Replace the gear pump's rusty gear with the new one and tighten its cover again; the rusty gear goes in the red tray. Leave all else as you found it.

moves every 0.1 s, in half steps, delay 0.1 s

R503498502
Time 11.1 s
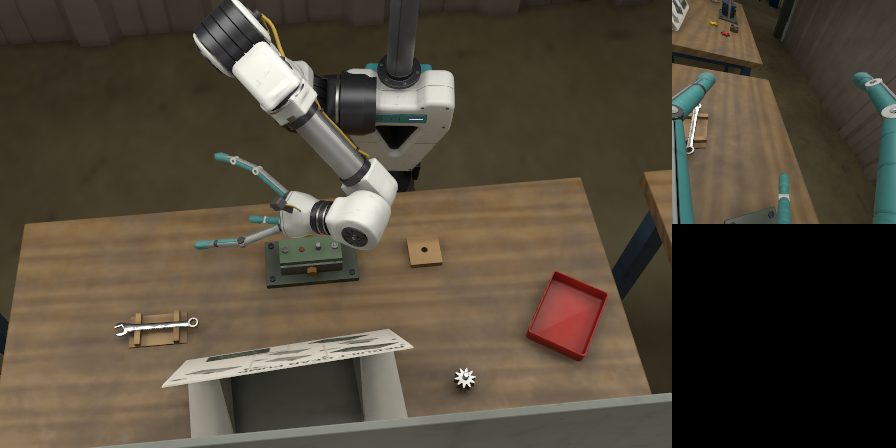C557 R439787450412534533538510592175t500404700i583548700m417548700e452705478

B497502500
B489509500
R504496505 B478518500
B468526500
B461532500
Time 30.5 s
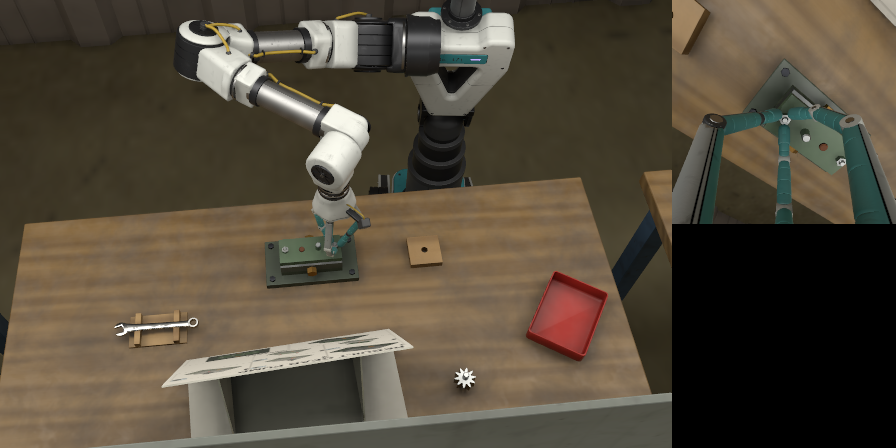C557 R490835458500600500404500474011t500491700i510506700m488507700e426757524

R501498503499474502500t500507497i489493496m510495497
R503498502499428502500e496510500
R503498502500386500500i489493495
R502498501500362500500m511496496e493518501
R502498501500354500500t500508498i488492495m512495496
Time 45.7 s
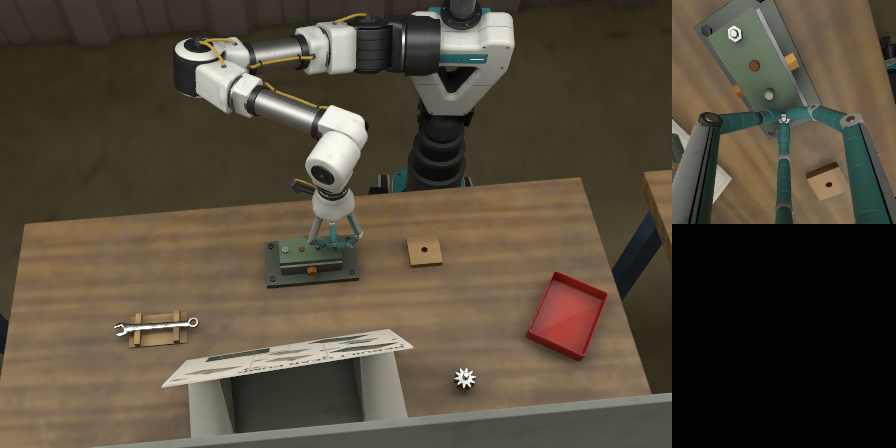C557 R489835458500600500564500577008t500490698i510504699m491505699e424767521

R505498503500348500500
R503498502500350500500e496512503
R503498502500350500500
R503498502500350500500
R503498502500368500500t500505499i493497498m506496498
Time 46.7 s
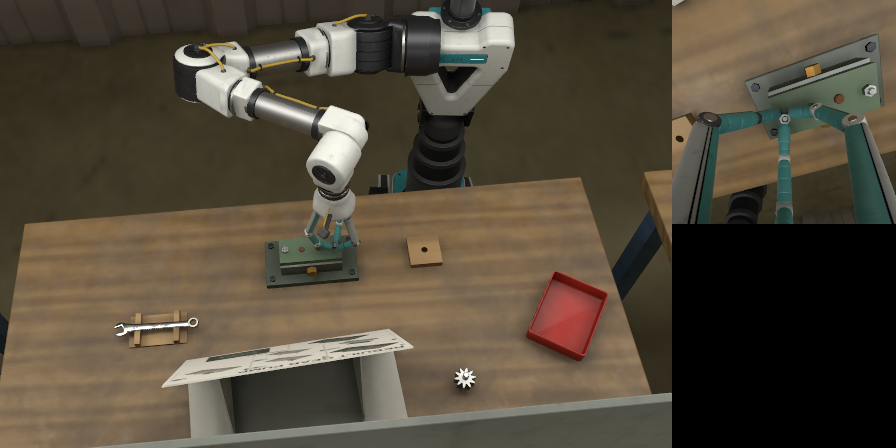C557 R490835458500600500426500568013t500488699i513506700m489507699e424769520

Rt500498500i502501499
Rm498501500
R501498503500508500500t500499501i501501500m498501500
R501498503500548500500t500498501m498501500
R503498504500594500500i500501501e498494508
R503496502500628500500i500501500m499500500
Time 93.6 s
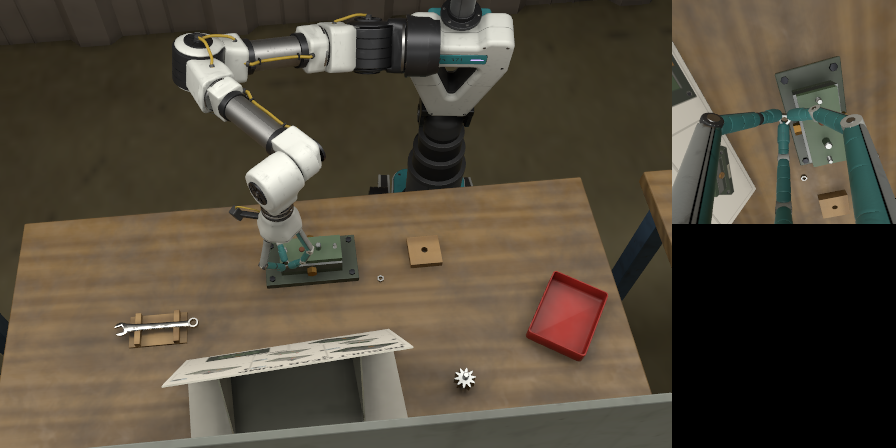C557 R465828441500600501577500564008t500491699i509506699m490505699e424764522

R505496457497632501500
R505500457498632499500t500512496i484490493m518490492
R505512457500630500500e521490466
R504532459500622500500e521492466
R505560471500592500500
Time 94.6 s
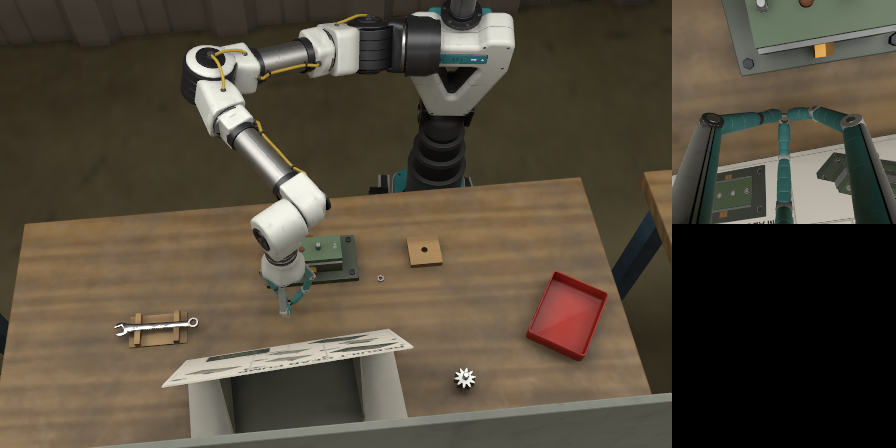C557 R466846428500600500583500444008t500491699i509505699m491506699e429765512

R503522504
hold
hold
hold
hold
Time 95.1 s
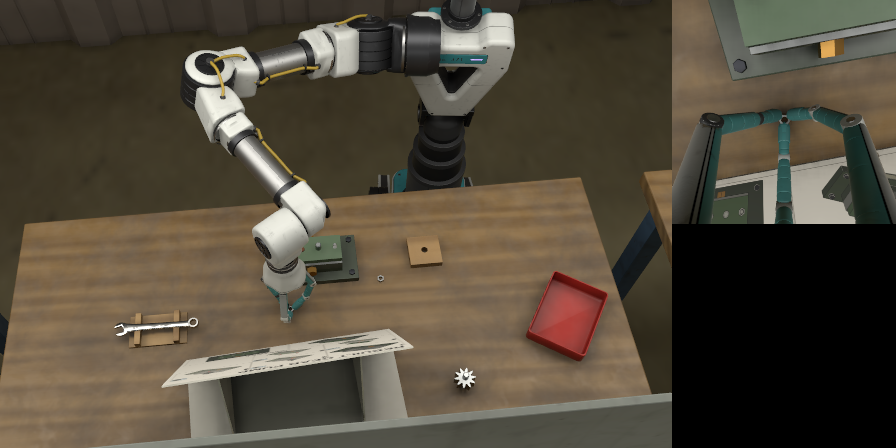C557 R466850428500600500583500444008t500491699i509505699m491506699e429767512

Rt500506498i492495497m509494496
Rt500501500i500500501m500500501
Rt500499500i501501500m499500500
Rt500498500i501501500m499501500
Ri501501499m498501499
Rt500497500i502501500m498501500
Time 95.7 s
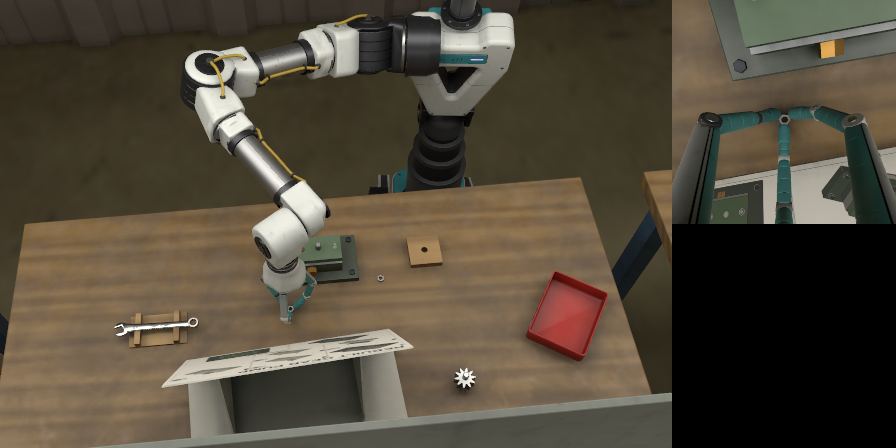C557 R466850428500600500583500444013t500488699i512507699m489507700e429767512

Rt500495500i504502500m495502500
Ri503502500m496502500
Rt500497500
hold
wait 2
R502476501e504486500
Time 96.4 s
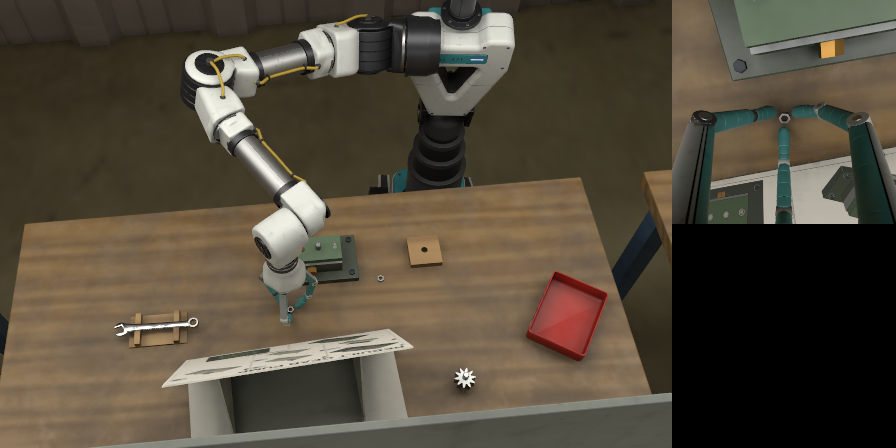C557 R466850428500600500583500444023t500483699i515509699m484509699e429767512

R503454504500502500500t500496500i503502500m498501500
R505426507500508500500t500491500i508505500m493504500
R507412516500516500500t500486500i512507500m488507500
R514402528500532500500t500484500i515508500m485509500
R520406546502550501500t500483500i515509500m485509500
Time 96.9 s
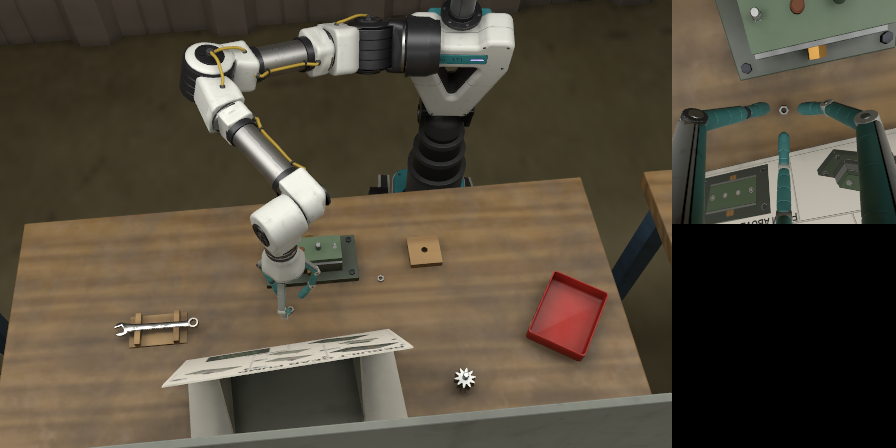C557 R466837430500600500578500438050t500468699i527516699m473516700e429761514

R534430571502570501500t500483500i516509500m485509500e486474545
R543458592502586501500t500483500i515509500m485509500
R545480600502590501500t500484500i514508500m486508500
R542492597500588500500t500490500
R535502577500570500500
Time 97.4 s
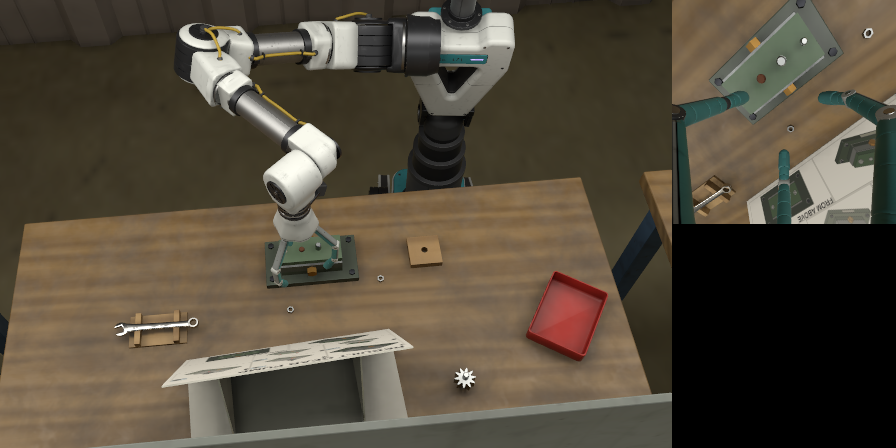C557 R474828447500600500533500405102t500442699i549529700m451529700e425759525

R526508556501552498500i502501500m498501500
R516508532503530499500
R509504517
hold
hold
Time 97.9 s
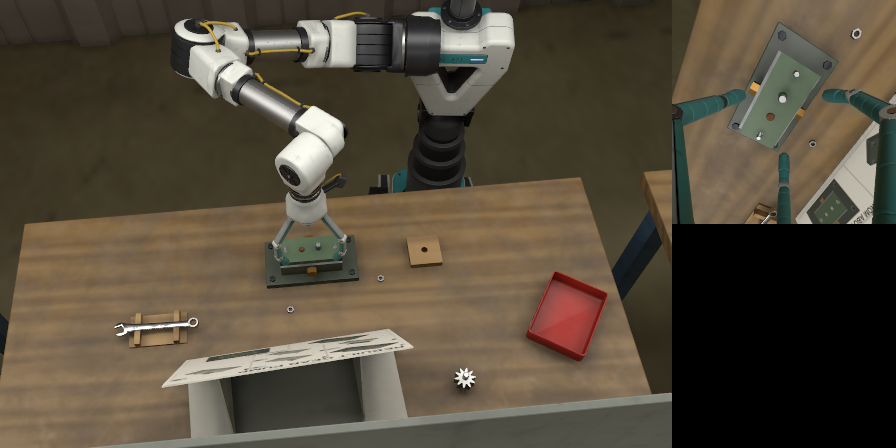C557 R477830454500600500510500400105t500441699i551529700m449529700e423760528

hold
hold
R502514501e497502505
R501530503498500499500
R501542503
R501542503
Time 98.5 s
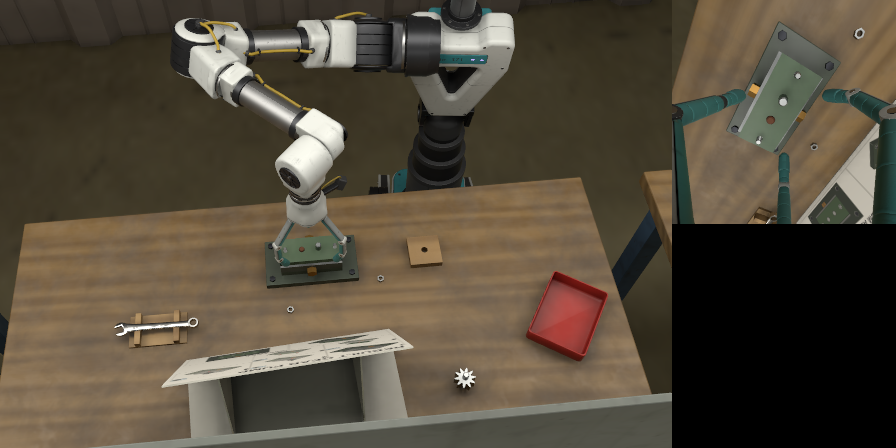C557 R477834454500600500510500400105t500441699i551529700m449529700e423761528

R501530503
hold
hold
R503498502
hold
Rt500505500i496497500m504498500
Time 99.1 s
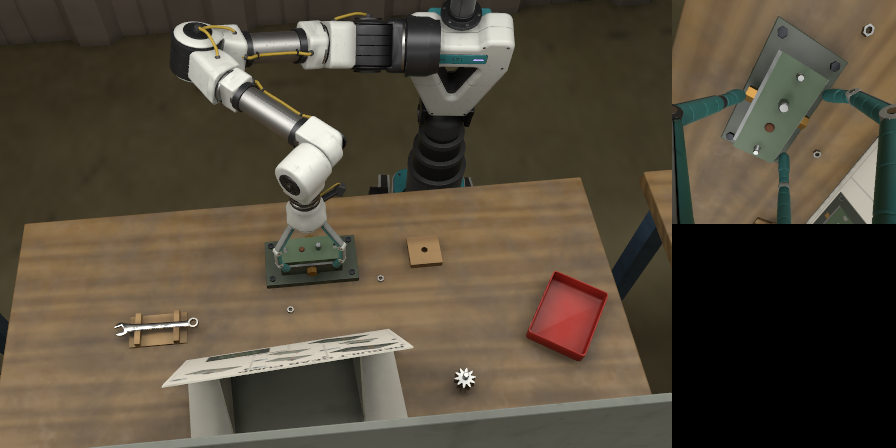C557 R476838454500600500510500400105t500441699i551529700m449529700e422763528

hold
Rt500505500i496497500m504498500
Rt500505500i496498500m504497500
Rt500505500i496498500m504497500
Rt500505500i496498500m504497500
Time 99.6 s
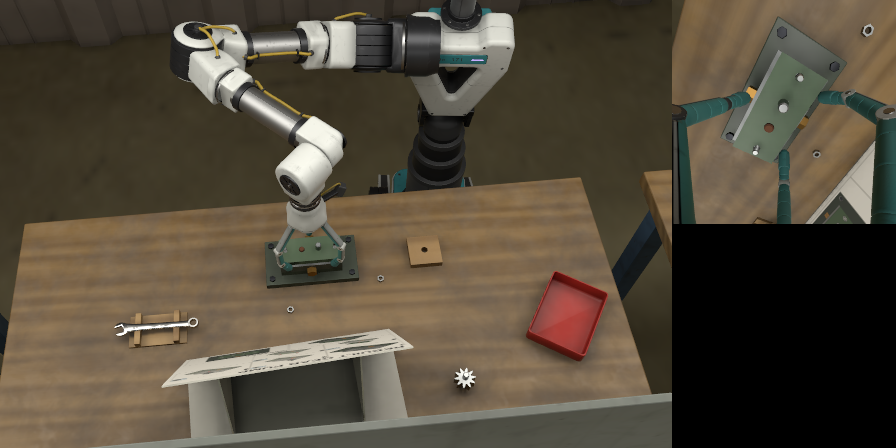C557 R477838454500600500510500400090t500450699i545526700m455526700e422763528

Rt500505500i496498500m504498500
Rt500505500i496498500m504498500
Rt500505500i496498500m504498500
Rt500505500i496497500m504497500
Rt500499500i496497500m504497500
Rt500499500i501500500m504497500
Ri501500500m504497500
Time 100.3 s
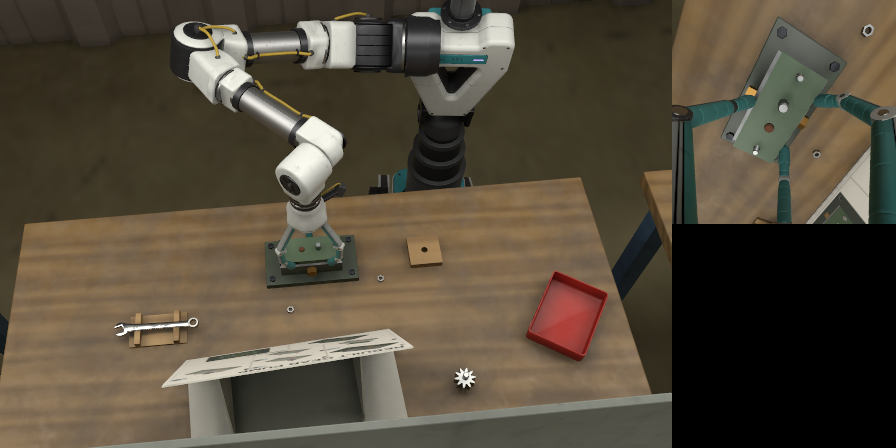C557 R476838454500600500510500400078t500454699i540523700m462523700e422763528

Rm504497500
Rm504497500
hold
Rm504496499
Rm504496499
hold
Rt500506499i493496499m506495499
Rt500518497i478487496m521486495
Rt500529494i465479490m534478489
Rt500533493i468477490m534475488
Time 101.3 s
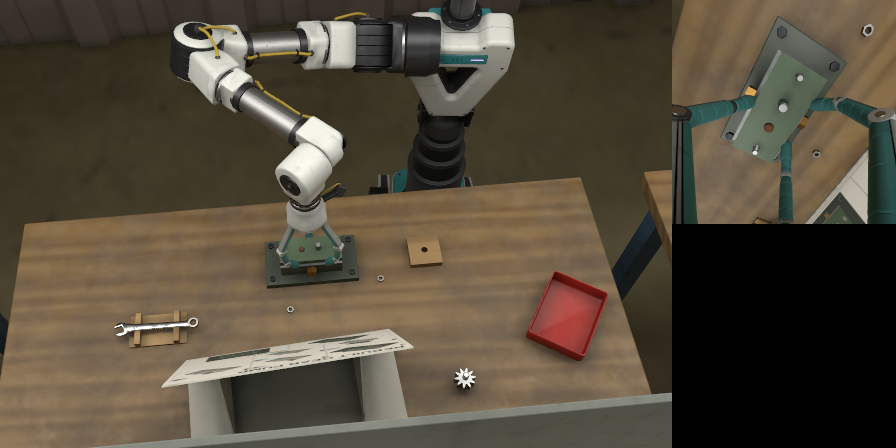C557 R476838454500600500510500400059t500456699i525521698m477521698e422763528

Rt500540490i477475491m526472489
Rt500538491i488474494m514471492
Rt500537492i490473494m511470493
Ri491472494m510469493
Ri492472494m509468493
R503496504
R502492501t500538491i494471494m507467492
R503484499i495471494m506467492
R504476497i496471495m505467493
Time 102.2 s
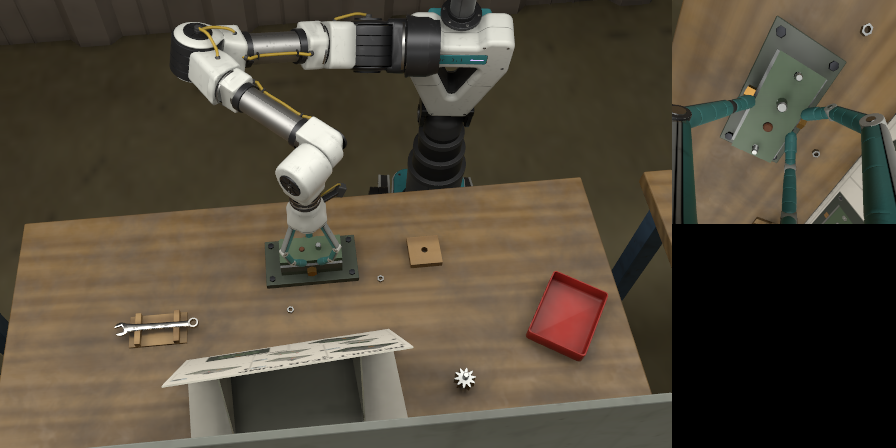C557 R476838454500600500510500400052t500455699i519519697m484519697e422762528

R504466497i497471495m504467493
R503458499i498471495m503468493
R502454501
R502448501
R496452503
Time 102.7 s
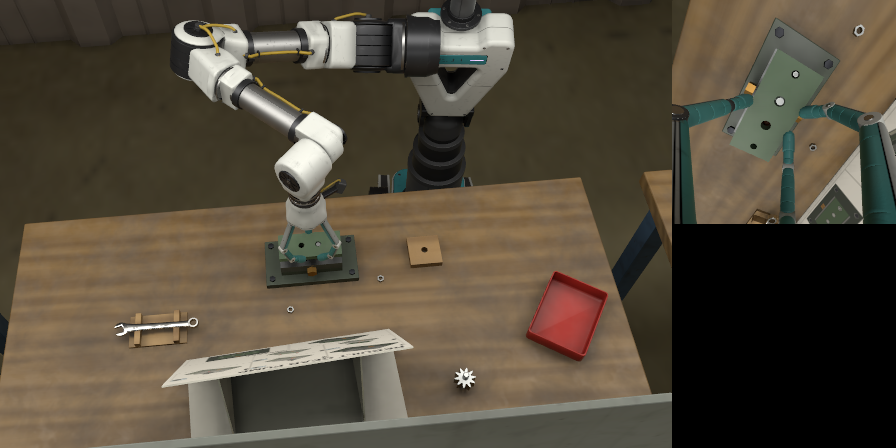C557 R477833453500600500510500400051t500452699i519516697m484516697e423761528

R473462499e498494512
R445472497502500501500
R416482495
R399490492
R390494492
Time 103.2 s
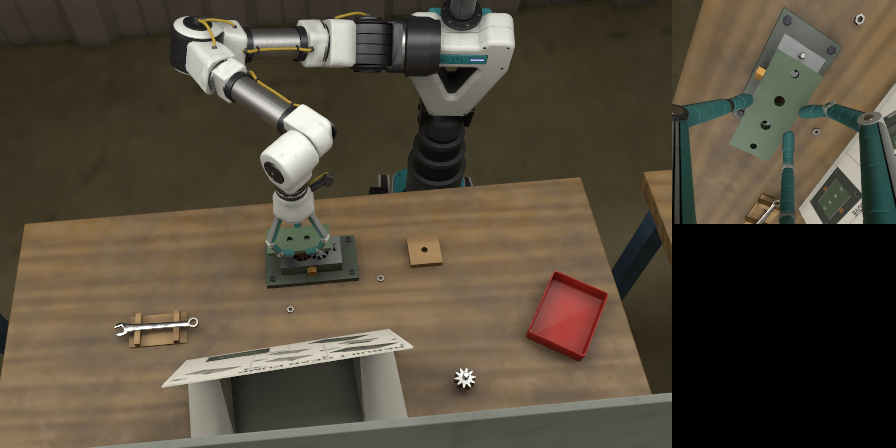C557 R467826452500600500510500400051t500452699i520516697m484516697e421762532

R386494491
R386492491e485528526
R385494493e489522519
R388500492e491520516
R392510493e492520514
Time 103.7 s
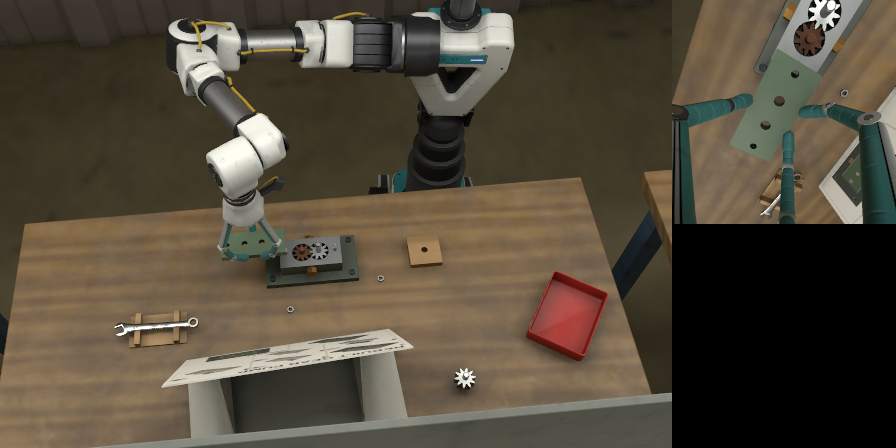C557 R443826449501600500510500400051t500452699i520516697m484516697e418768537

R412532494e493522508
R437554497e493524508
R466572499
R487578499
R499576502
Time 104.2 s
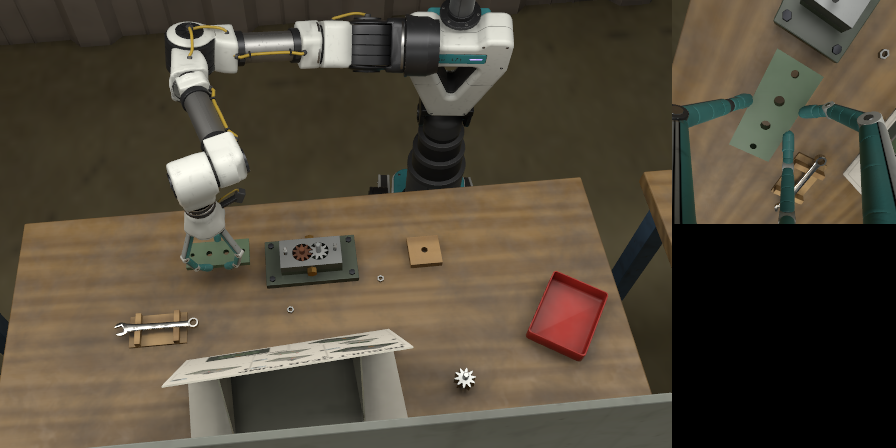C557 R427837448501600501510500400051t500452699i519516697m484516697e416773539

R503566504i499473495m503471494
R503548504
R503530504
R503514502
hold
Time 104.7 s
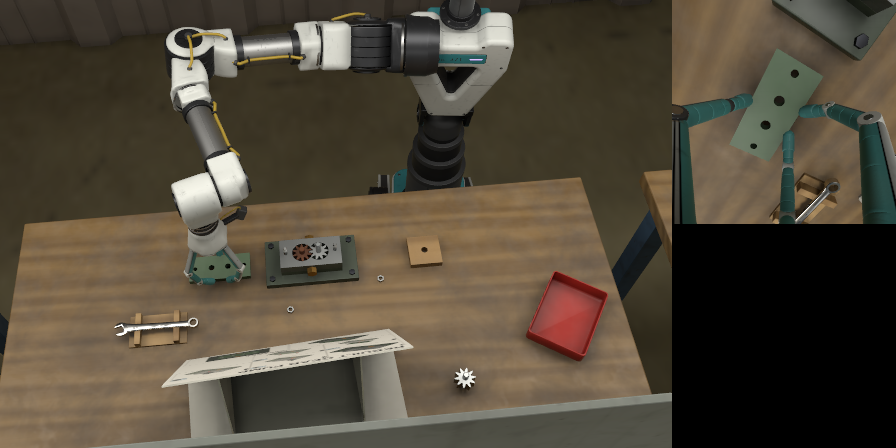C557 R427850448500600500510500400051t500452699i520515697m484516697e416777539

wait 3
R503498502500500500500t500532494i495486497m505482496
Rt500511499i499494499m501493499
Rt500499500i501500500m499500500
Rt500498500i502500500m498500500
R503496504t500499500i503500500m498500500
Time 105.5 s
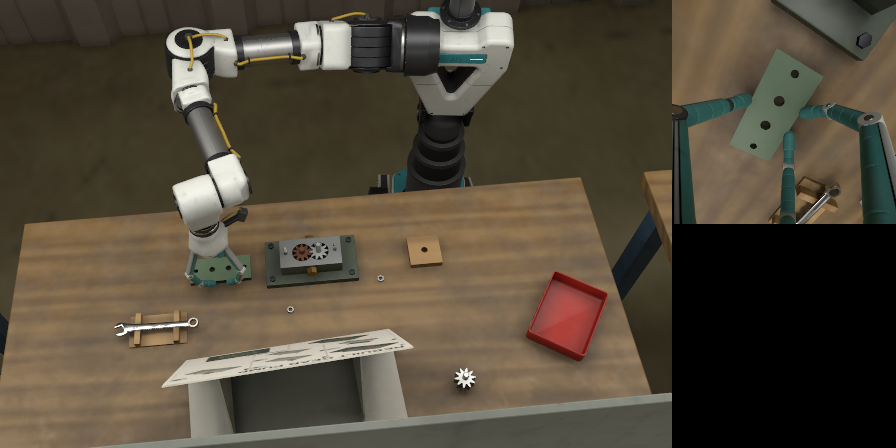C557 R427850447500600500510500400054t500449699i520517697m484517697e416777539

Rt500499500i503500500m497500500
Rt500495500i508502501m492502501
Rt500489500i522508501m477507501
Rt500492500i527511501m468510501
Rt500497501i516507501m478507501
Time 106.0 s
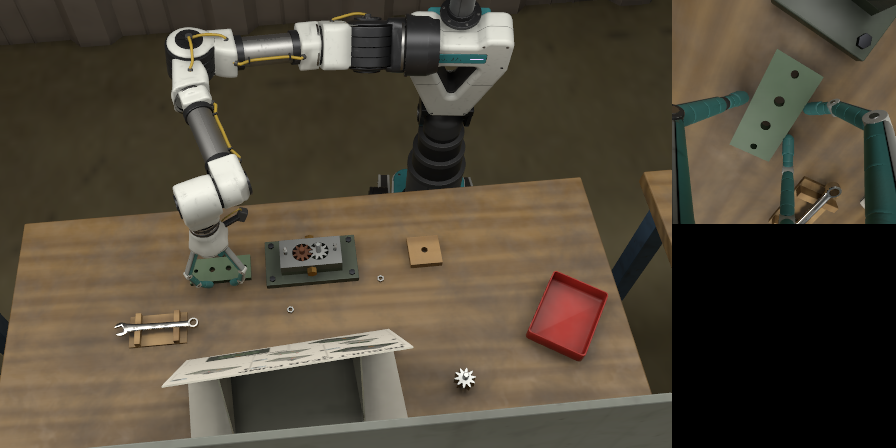C557 R427850448500600500510500400071t500443699i530520698m474520698e416777539

Rt500503501i504502501m493502501
Rt500504501i498498501m502499501
Rt500504500
Rt500504500i499499500
Rt500504500m501500500
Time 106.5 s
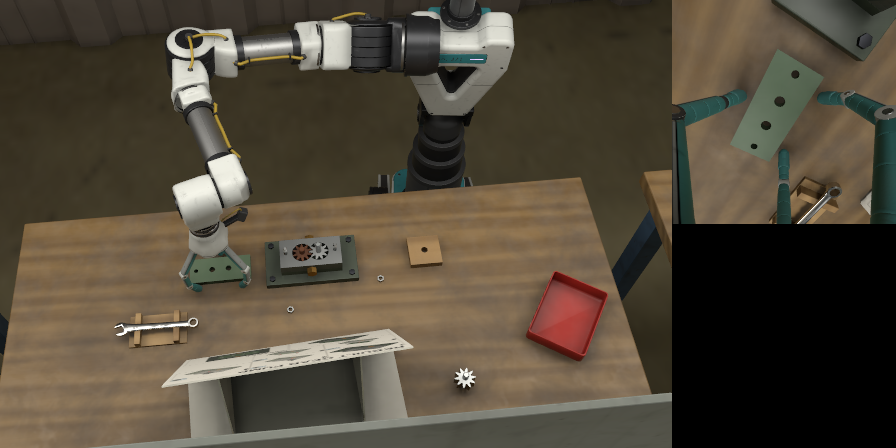C557 R427850448500600500510500400094t500444700i545526700m455526700e416777539

Rt500504500
hold
R503486502
R503466502
R505440503t500505500i495497500m505497500
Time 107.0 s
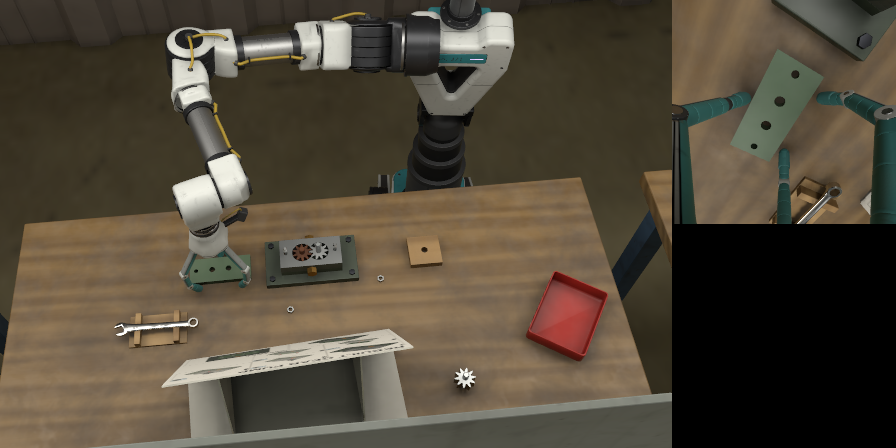C557 R427850448500600500510500400091t500448700i545526700m455526700e416777539

R510418503t500511500i490495500m510494500
R522408505t500512500i490494500m510494500
R541404509t500512500i489494500m510494500
R561420513t500512500i489494500m510494500
R582446518t500513500i489494500m511494500
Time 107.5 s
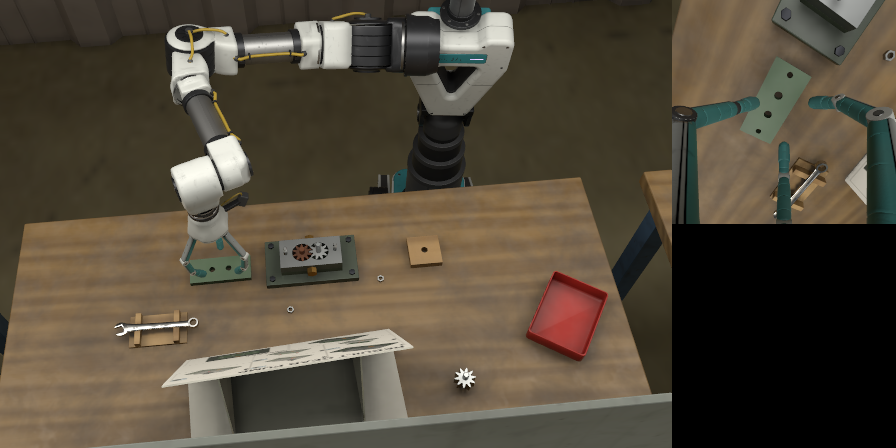C557 R431833448500600500510500400061t500463700i532518700m468519700e416773539

R594472520t500513500i489494500m511494500
R603488521t500513500i489493500m511494500
R605496522t500502499i498499499m502499499e506486490
R606498523t500509497i489493496m511493496e507482488
R605498522t500503500i497499500m502498500e509480484
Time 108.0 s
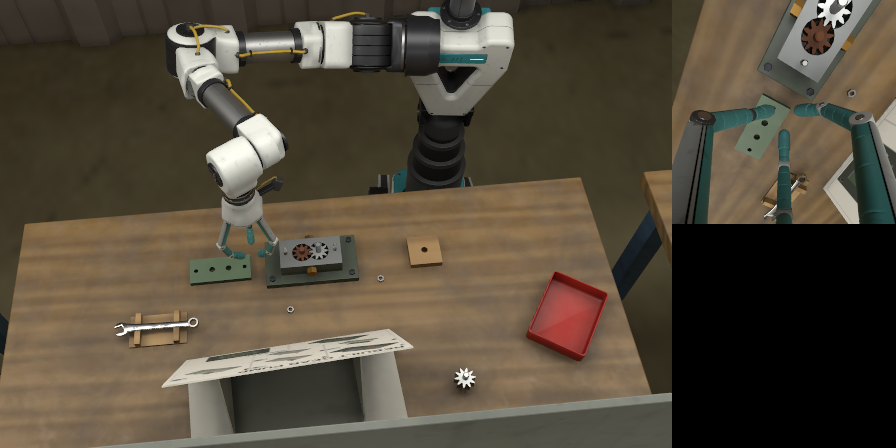C557 R450828452500600500510500400030t500479699i518511699m481511699e418770536

R605498522t500503501i498499501m502499501e512476479
R595498518t500498501i501501501m499501501
R578498516t500512496i485491495m515491495
R555498512t500501500i499499500m501499500
Rt500505499i495497499m505497499
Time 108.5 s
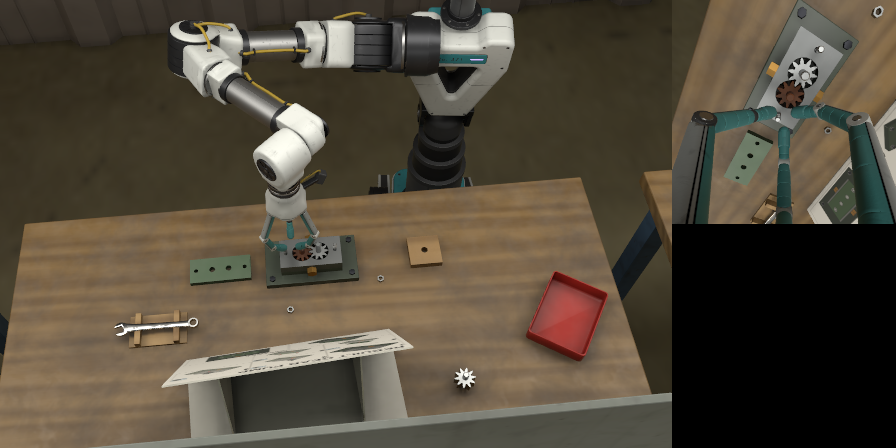C557 R469829456499600500510500400006t500489697i507504697m492504697e420765532

Rt500494502i508505503m493504503
R505498503
hold
hold
R502508501
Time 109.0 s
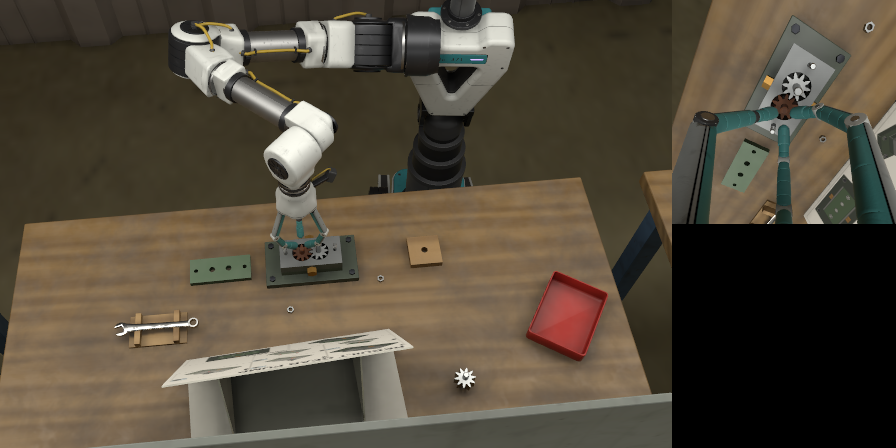C557 R472829456500600500510500400018t500485699i513508699m487507699e420765532

R502520501
R503530502
R503534502497500501500
R503534502
R501530503
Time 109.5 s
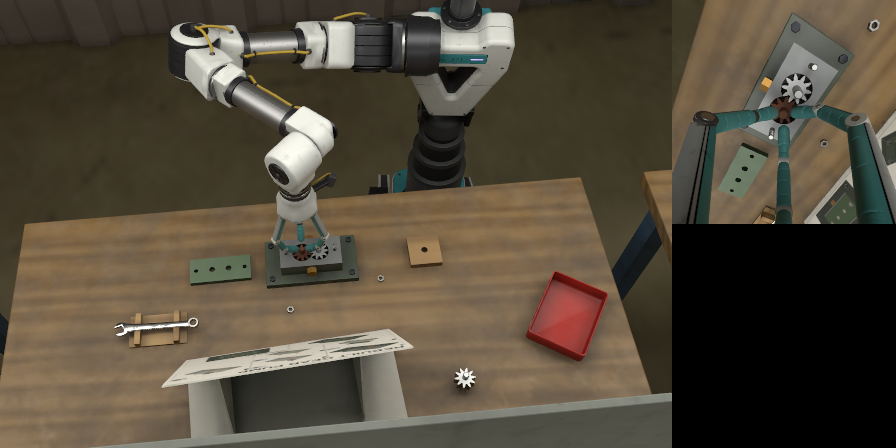C557 R472834456500600500510500400019t500485699i514508699m487508699e420767532

R502520501500500500500
hold
hold
hold
Rt500502500i498499500m502499500
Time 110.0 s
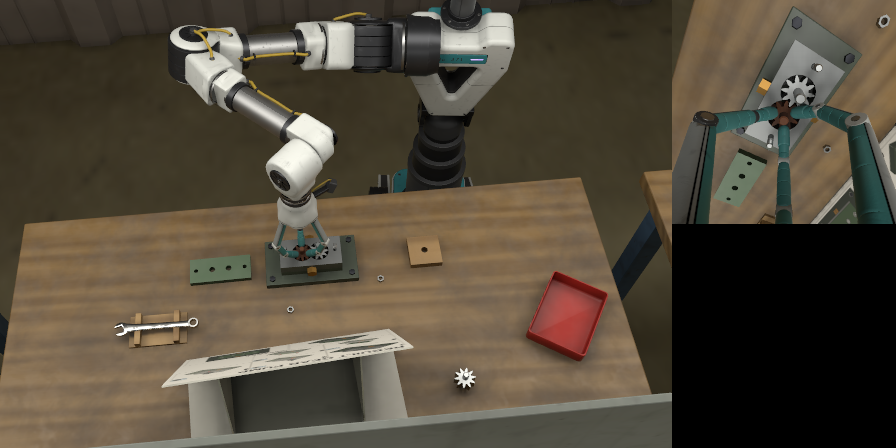C557 R472838456500600500510500400018t500485699i514508699m487507699e419768532

Rt500504500i496497500m504498500
hold
Rt500504500i496497500m504498500
Rt500504500i496498500m504498500
Rt500499500i499500500m501500500
Rt500506497i491495496m509495496
Rt500513495i483490492m517490492
Rt500519492i476486488m524486488
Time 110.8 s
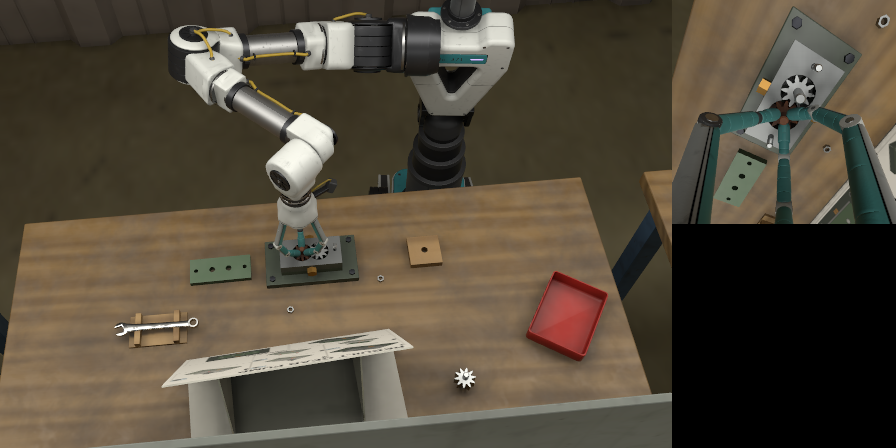C557 R472838456500600500510500400007t500489699i508505699m491505699e419768532

Rt500518493m523487489
hold
hold
R503486502
R503474504
R503464502
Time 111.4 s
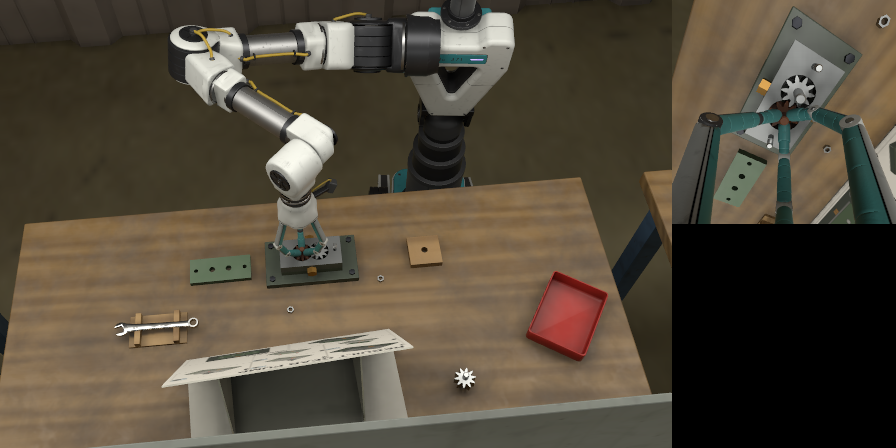C557 R472837456500600500510500400006t500490698i508505699m492505699e419768532

R503458504
R503444502e504478505
R503434502
R504432500500502500500
R511442501500504500500
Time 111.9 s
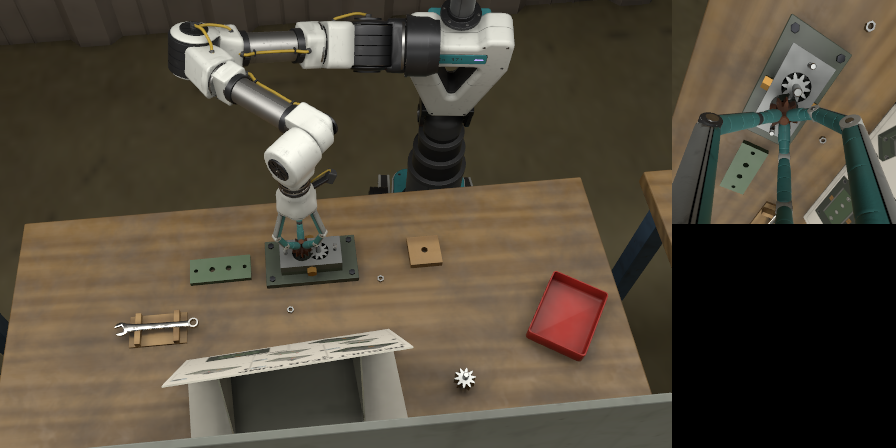C557 R472827456500600500510500400006t500490698i508505699m492505699e421763532

R523452499496506500500
R546456496488508500500t500516494i478485489m522486489
R578458491479512500500
R608458487471514498500e516464488
R631456483463516496500
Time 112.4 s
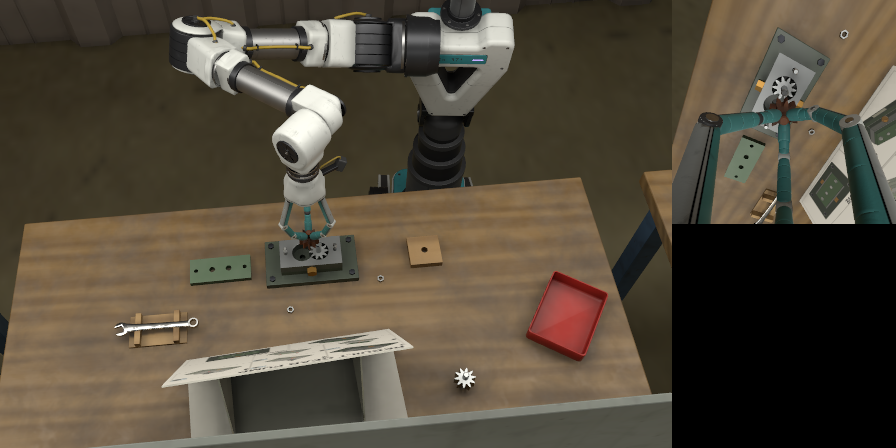C557 R480818455500600492504492400006t500490698i508505699m492505699e423758530

R640456482460516494500
R648462481462516490500
R649468480464514487500e541454459
R650474478468512484500e548450456
R650478478470512479500e555454450
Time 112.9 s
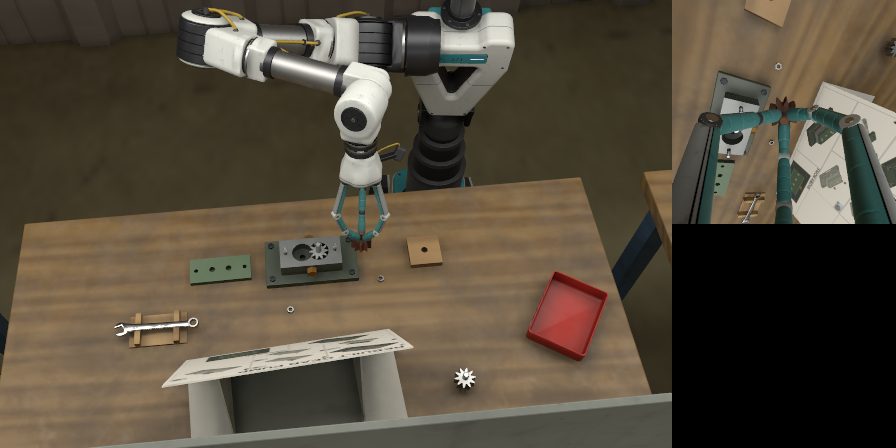C557 R509810449502594466492467406006t500490698i508505699m492505699e432746521

R651484476474510476500e553464445
R649492475478508474500e556472440
R649498475482506471500e561480436
R649500475484506471500e563486432
R650504473485506469500e565496429
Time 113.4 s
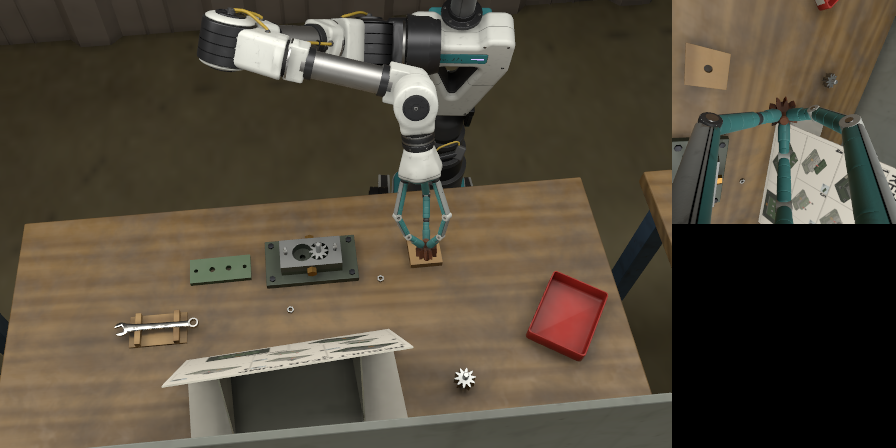C557 R541808442514586451478454414006t500490698i508505699m492505699e447738508

R648508472485506469500e570506424
R648516472485504469500e572516421
R648520472486504467500e573528417
R645528473489504466500e577542415
R645534473490504465500e575556414
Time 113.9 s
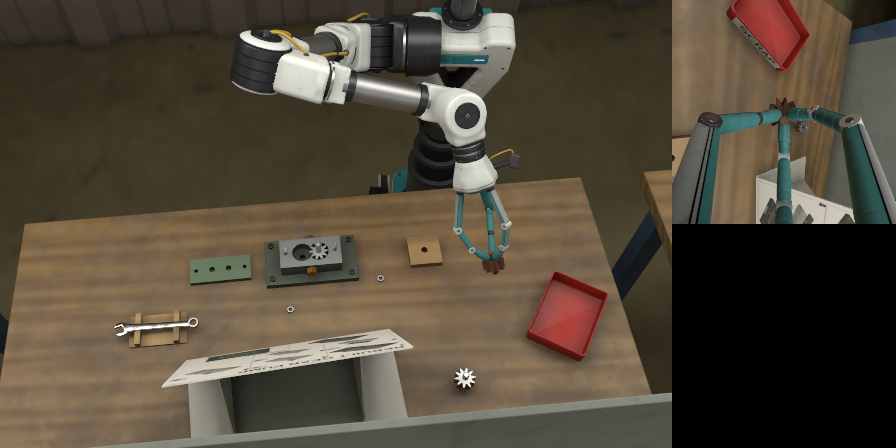C557 R572810436529577443465453419006t500490698i508505699m492505699e464740491

R644540472492504466500
R639546472492504466500
R621560476492502468500e570598424
R598574481494502474500e558606434
R561578488e536596451
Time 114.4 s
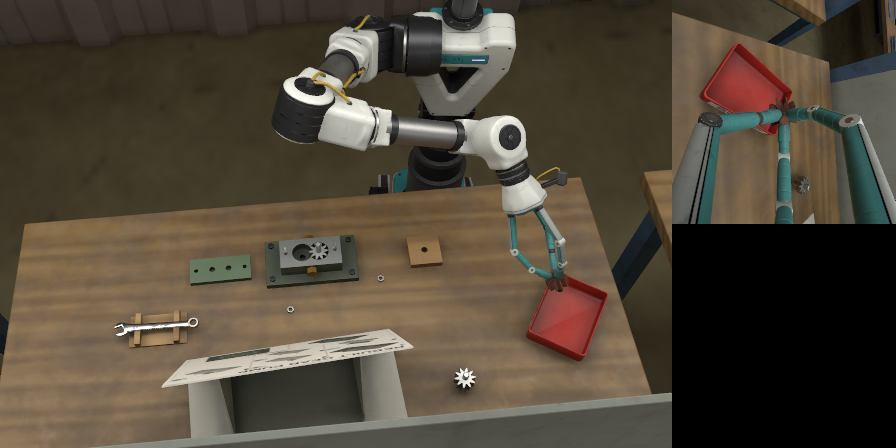C557 R601820430544566438452459422006t500490698i508505699m492504699e482755475

R534568496496500491500e518580467
R513544501e507548483
Ri478485488e499526493
R502506501
hold
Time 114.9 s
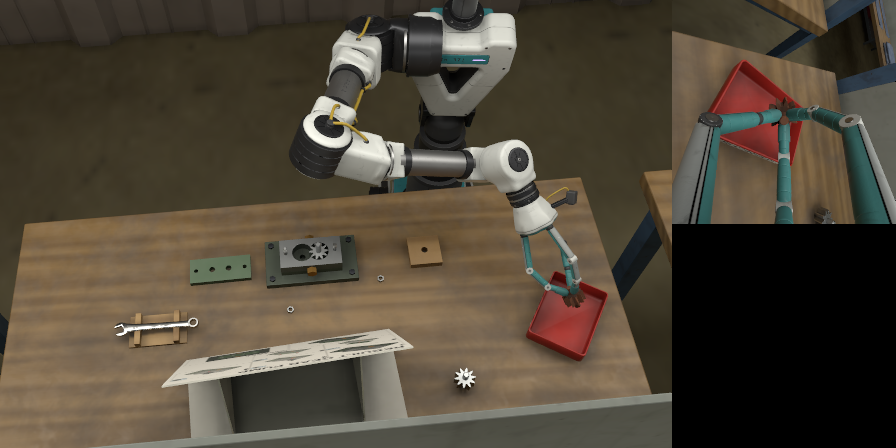C557 R607830429547562437450460423006t500490698i508505699m492504699e485765470

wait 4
R502498501
hold
hold
hold
R502512492e497532494
R503528486e495560488
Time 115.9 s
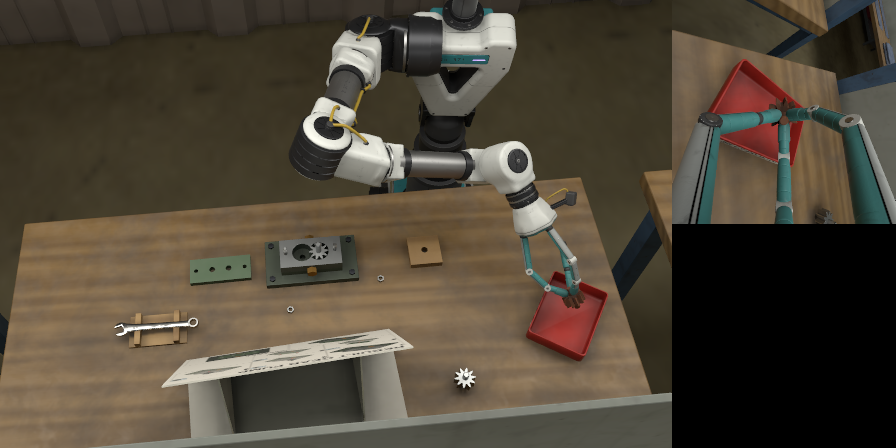C557 R607831429547562437450460423006t500490698i508504699m492504699e484766470

R504542484
R503546490
R502542497
R502538501
R502532501
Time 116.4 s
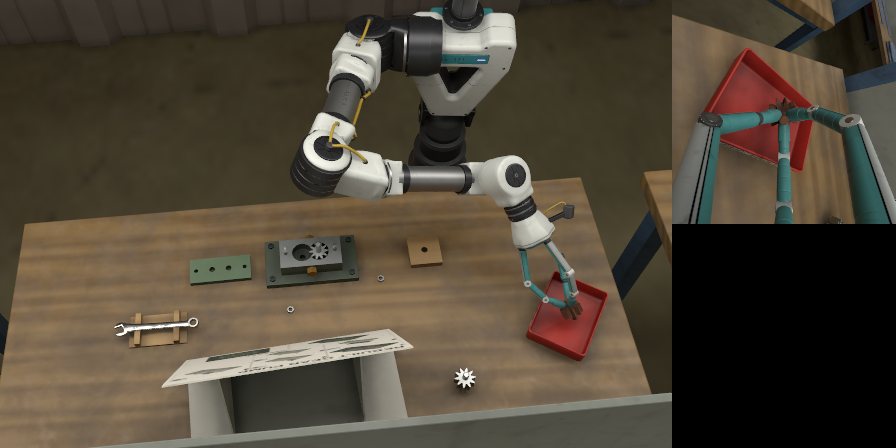C557 R608839426547562437450460423006t500490698i508504699m492504699e484776468

R502522501
R503512504
hold
hold
hold
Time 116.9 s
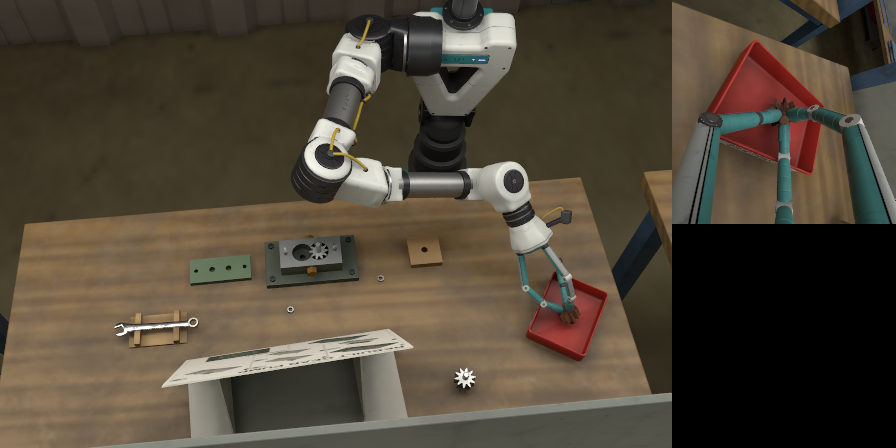C557 R608843426547562437450460423006t500490698i508504699m492505699e485780467

R502500501t500508498i488492495m511493495
Rt500499500i499500500m500499500
Ri501501500m499500500
Rt500499500i501501500m498501500
Rt500499500i501501500m498501500
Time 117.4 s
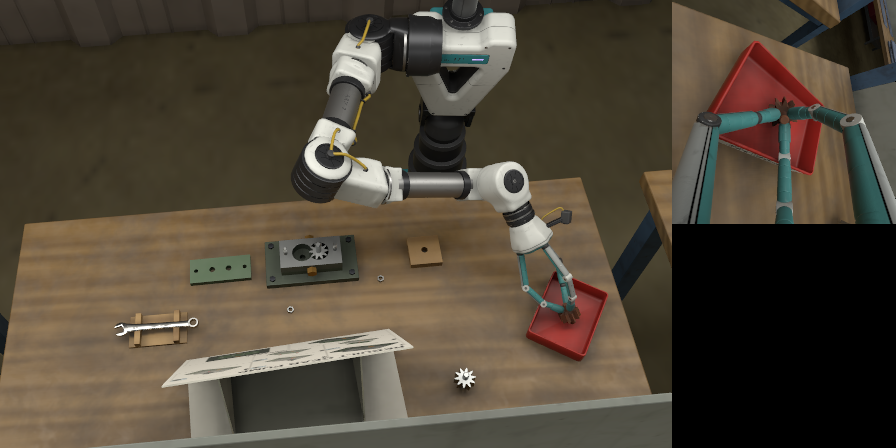C557 R608843426547562437450460423010t500488699i511506700m492506699e485781467

Rt500498500i501501499m496501500
Rt500490500i507505499m489505500
Ri508505500m486506501
Rt500495500i506504500m485506501
Rt500499501m487504502
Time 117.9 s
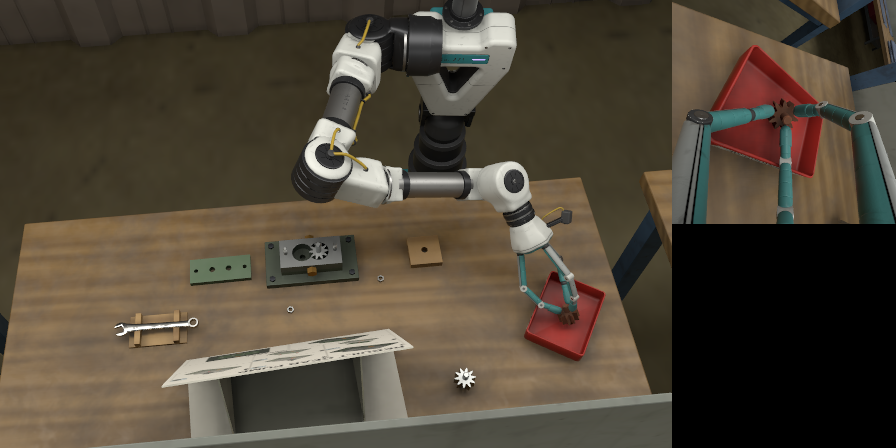C557 R608843426547562437450460423028t500478699i519511699m485511698e485780467

Rm488502502
Ri499500501
Ri499499500
Rm490499501
hold
Rm490498502
R499500502
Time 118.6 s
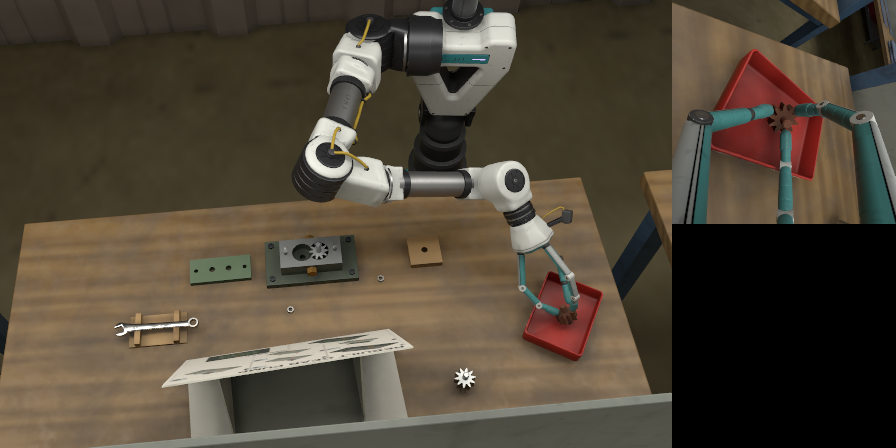C557 R608843426547562437450460423030t500478700i518510699m482513699e485780467

R499482502m490498502e494486503
R499464502t500502500i499499500m496497501e494470506
R499454502t500503499i497498499m503497499
R499452502t500509497i489494497m517494495
R490458492501500503500t500515495i481490493m523489492
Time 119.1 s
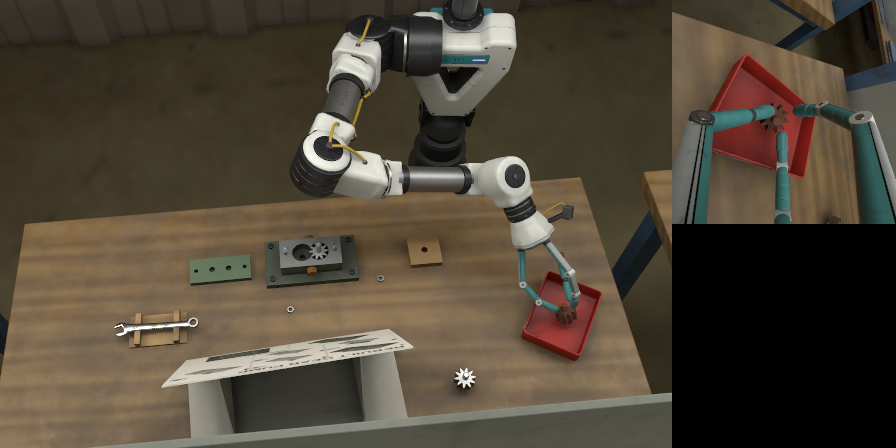C557 R607837426547562437450460423022t500483698i514508698m483509699e484775468

R476462482502502505500t500499501i501501501m501501500
R455454466502504513500t500492503i509505504m492505504
R432448453504506518500m490507504e466430529
R415448439503508520500i505503501e457426536
R403454432502508522500e455436537
